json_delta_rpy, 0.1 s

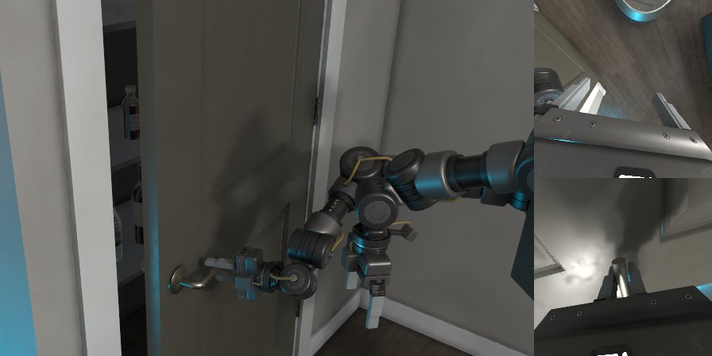R 773 -341 902, 86 -50 -10, -8 7 -99, 19. L 524 -52 1001, 0 0 -100, 0 100 0, 110. Camera 909 836 1685, -19 -89 -42, -98 18 5

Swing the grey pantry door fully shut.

{"right": {"position": {"x": 14.8, "y": -10.7, "z": -0.1}, "rotation": {"roll": -0.2, "pitch": 0.2, "yaw": -1.4}, "grip": 0.00}}
